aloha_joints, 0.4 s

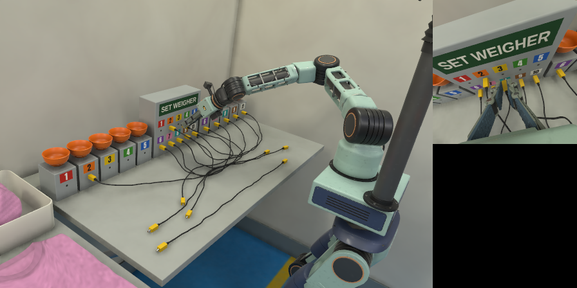R joints 53 77 78 109 -125 53 74, 696 -6 956, 71 1 -71, 0 -100 -1, 13. Torso joints 389. Camera -142 1078 1518, 49 -76 -42, -81 -58 11
[0.920, 1.336, 1.365, 1.899, -2.186, 0.932, 1.298, 0.09, 0.389]

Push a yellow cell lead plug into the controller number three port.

[0.865, 1.344, 1.350, 1.802, -2.155, 0.912, 1.260, 0.00, 0.389]
